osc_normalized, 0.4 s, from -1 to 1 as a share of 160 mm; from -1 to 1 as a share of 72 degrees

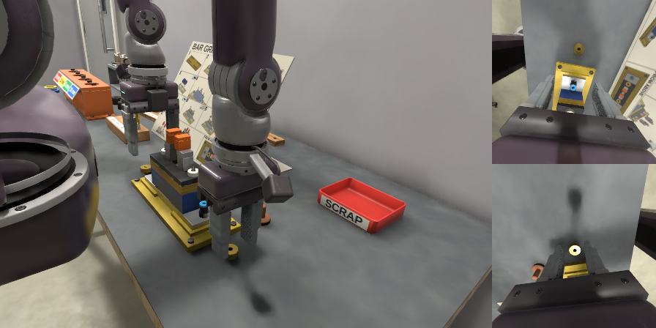R 298 -169 39, 0 1 -100, -100 -1 0, 40. L 293 114 89, -1 -1 -100, 100 2 -1, 72. Base. Camera 90 -442 317, 57 71 -42, 80 -60 6

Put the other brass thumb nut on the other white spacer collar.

[0.000, 0.002, 0.001, 0.000, 0.000, 0.000, 0.14, -0.013, 0.350, -0.204, -0.006, -0.003, 0.000, 0.15, 0.000, 0.000, 0.000]
